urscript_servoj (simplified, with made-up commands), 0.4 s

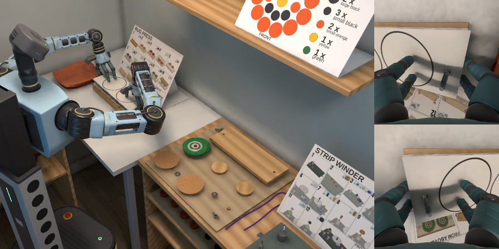R joints 72 35 -69 95 80 -84 -20, 522 -78 77, 11 29 -95, 24 92 31, 80, tips 19 -49 131, 19 47 132, -19 46 131, -19 -50 131. L joints 88 32 -89 59 -74 84 100, 595 179 76, -5 -31 -95, 25 92 -31, 77, tips 19 47 131, 19 -46 131, -19 -46 131, -19 48 131. Torso joints 609. Base. Camera -672 -1244 1257, 63 46 -63, 59 -81 1
right: servoj([1.2576, 0.6142, -1.1975, 1.6496, 1.4022, -1.4656, -0.3461])
right: rq_move(72)
right: set_thumb([0.019, -0.049, 0.131])
right: set_index([0.019, 0.047, 0.132])
right: set_middle([-0.019, 0.046, 0.131])
right: set_ring([-0.019, -0.050, 0.131])
left: servoj([1.5422, 0.5617, -1.5498, 1.0251, -1.2907, 1.4647, 1.7509])
left: rq_move(80)
left: set_thumb([0.019, 0.047, 0.131])
left: set_index([0.019, -0.046, 0.131])
left: set_middle([-0.019, -0.046, 0.131])
left: set_ring([-0.019, 0.048, 0.131])
set_torso([0.609])
set_base([0.000, 0.000, 0.0000])

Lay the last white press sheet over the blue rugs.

right: servoj([1.2318, 0.6559, -1.1961, 1.6781, 1.3977, -1.4492, -0.3610])
right: rq_move(70)
left: servoj([1.5250, 0.5658, -1.5512, 0.9926, -1.2924, 1.4574, 1.7107])
left: rq_move(67)
left: set_thumb([0.019, 0.050, 0.131])
left: set_index([0.019, -0.049, 0.131])
left: set_middle([-0.019, -0.049, 0.131])
left: set_ring([-0.019, 0.051, 0.131])
